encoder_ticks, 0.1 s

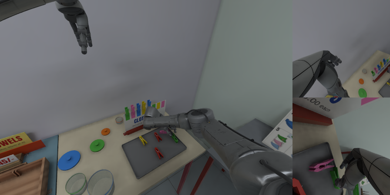R joints 59 35 -86 60 54 -104 98, 637 -399 39, -57 -24 -78, 38 -92 0, 20, tips 14 26 134, 17 76 136, 7 47 80, -11 44 71. L joints 107 40 -58 91 76 -100 71, 677 21 638, 0 0 -100, -100 0 0, 104, tips 9 10 133, 25 -112 135, 7 -113 135, -11 -113 131. Torso joints 839. Base. Camera 142 -30 737, 79 -27 -56, -32 -95 0
2722,2446,1067,2736,2666,867,3168,20,14,26,134,17,76,136,7,47,80,-11,44,71,3261,2504,1388,3083,2912,906,2854,104,9,10,133,25,-112,135,7,-113,135,-11,-113,131,839,0,0,2048

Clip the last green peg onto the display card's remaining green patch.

2716,2438,1065,2721,2659,878,3169,20,15,25,135,16,76,135,7,47,80,-11,44,71,3261,2504,1388,3084,2913,906,2855,104,9,10,133,25,-112,135,7,-113,135,-11,-113,131,839,0,0,2048
